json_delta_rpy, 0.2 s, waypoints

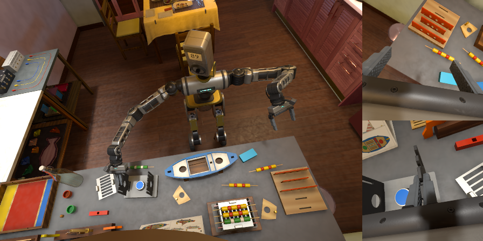R 584 -606 161, 71 -7 -70, -10 -100 0, 5. L 426 378 285, 64 24 -73, 34 -94 0, 110. Base. Camera 881 -107 1226, -53 -7 -85, 10 98 -15

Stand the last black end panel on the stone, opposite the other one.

{"right": {"position": {"x": 1.2, "y": 1.9, "z": -16.1}, "rotation": {"roll": -0.3, "pitch": 1.3, "yaw": 0.0}, "grip": 0.00}, "left": {"position": {"x": 0.5, "y": -0.6, "z": 0.0}, "rotation": {"roll": -0.2, "pitch": -0.3, "yaw": -0.2}}}
